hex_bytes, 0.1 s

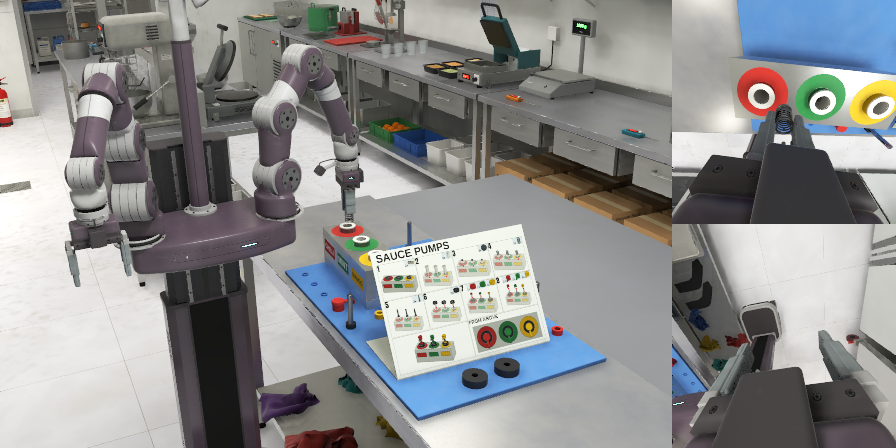R -523 678 1455, 0 100 0, -92 0 -40, 94. L 3 801 2115, 1 100 -1, 26 -1 -97, 26. Base. Camera 1023, -2 37 93, 100 4 0

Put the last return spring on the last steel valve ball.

8008008008008008000008117728317F88087B1D17800800800
